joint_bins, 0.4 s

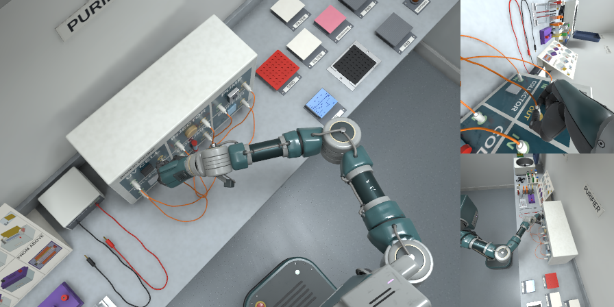R joints 75 25 -84 87 58 -40 -45, 662 75 196, 74 -3 -68, -10 98 -15, 3, tips 18 33 107, 18 57 109, 6 46 62, -10 43 56, -22 42 51. Torso joints 795. Base. Camera 292 161 1483, 20 -19 -96, -66 -76 1

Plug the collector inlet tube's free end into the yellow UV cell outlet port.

129 126 128 121 135 130 120 0 128 128 128 128 128 128 128 128 128 128 128 128 128 128 128 128 128 128 128
